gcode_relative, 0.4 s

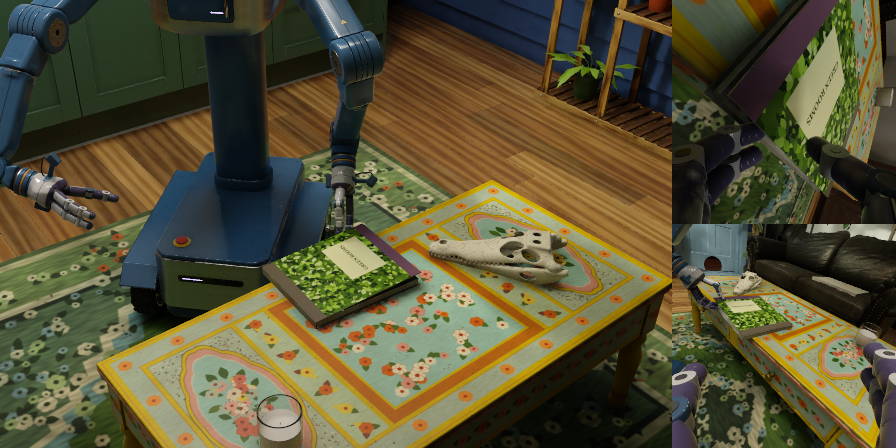R 621 -112 216, 2 96 -28, 96 5 26, 126, tips 0 -75 146, 12 74 147, -12 74 147. L 364 366 45, 75 8 -65, 66 -8 75, 34, tips 0 27 145, 12 -23 146, -12 -26 147. Camera 1998 588 1181, -82 -12 -56, -15 99 1

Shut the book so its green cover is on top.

T2 G91 G1 X-3.5 Y-3.4 Z-6.2 A0.1 B0.6 C-0.6 S36.4
T2 M100 (index) 0.0 -1.3 -0.3
